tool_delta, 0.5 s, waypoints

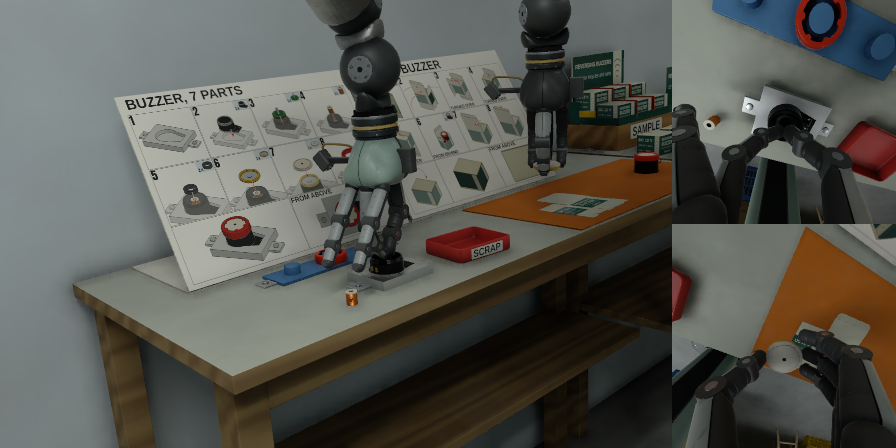R 323 221 1155, 0 100 3, 35 -3 94, 39, tips 0 -29 145, 23 25 147, 0 28 147, -23 25 146. L 42 271 917, 1 100 -1, 58 0 81, 0, tips 0 8 144, 23 -97 134, 0 -7 146, -23 -97 134. Base. Camera 318, -2 25 97, 100 9 0

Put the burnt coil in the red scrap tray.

R500500500500500500485t500502500i500499500m500496499 L500501477500500500500t500488494i500505504m500518490r500505504 B500500500
